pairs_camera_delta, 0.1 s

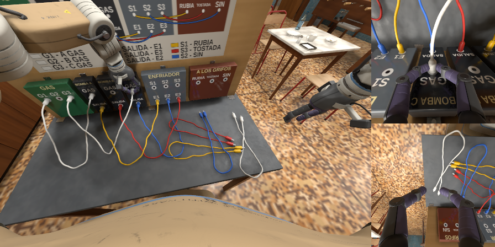R 365 -16 413, -3 41 91, -99 14 -10, 27, tips 0 -22 146, 0 22 146. L -261 -159 600, -5 36 93, -98 15 -11, 10, tips 0 13 145, 0 -14 146. Base. Head 0 54. Camera 567, 0 -59 -81

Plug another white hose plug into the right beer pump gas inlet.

R: position x=+0 y=+0 z=+0 rotation rx=+0.0 ry=+0.1 rz=+0.0 grip=+1 thumb thumb_x=+0 thumb_y=+0 thumb_z=+0 index index_x=+0 index_y=+0 index_z=+0 | L: position x=+0 y=-1 z=+0 rotation rx=+0.2 ry=+0.0 rz=-0.1 grip=+4 thumb thumb_x=+0 thumb_y=+3 thumb_z=+0 index index_x=+0 index_y=-3 index_z=+0 | base forward=+0 left=+0 turn_left=+0.0 | head pan=-0.1 tilt=-0.1
